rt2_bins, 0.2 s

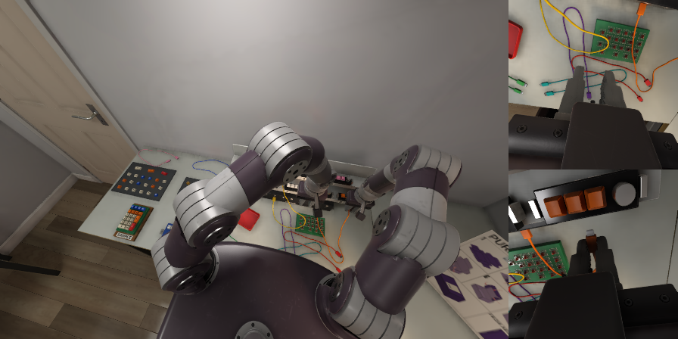R 454 -324 119, 7 0 -100, -1 -100 0, 11. L 379 -110 230, 8 0 -100, 0 -100 0, 23. Base. Camera 14 14 905, 57 13 -81, 22 -97 0

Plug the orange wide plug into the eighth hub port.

0 129 126 127 128 128 128 255 128 128 128 128 128 128 192 128 128 128
